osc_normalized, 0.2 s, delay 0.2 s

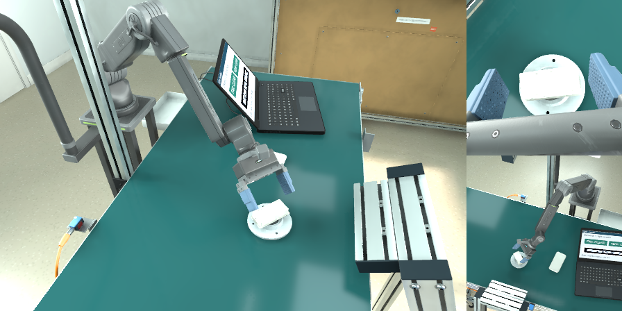R 570 -278 88, 58 -56 -59, -70 -72 0, 94. Camera 625 -793 655, -21 73 -65, 96 26 -1

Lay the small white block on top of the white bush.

[-0.057, 0.053, 0.082, 0.000, 0.000, 0.000, -1.00]
